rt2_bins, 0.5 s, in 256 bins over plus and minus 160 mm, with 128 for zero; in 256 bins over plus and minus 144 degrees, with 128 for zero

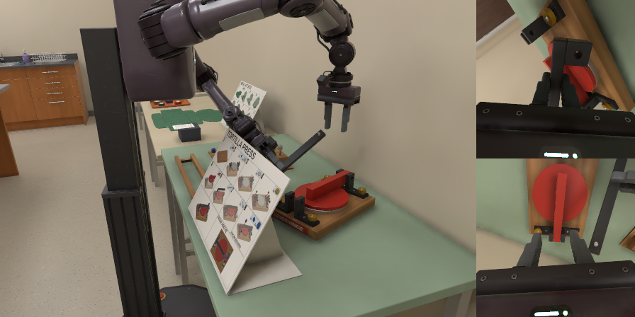R 543 -120 1098, -1 0 -100, -65 76 0, 42. L 401 -48 945, 46 -77 -45, 38 62 -68, 16. Base. Camera 118 -1068 1396, 13 92 -37, 99 -14 -2

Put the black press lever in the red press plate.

0 128 128 128 128 128 128 158 132 105 138 112 141 133 254 128 128 128
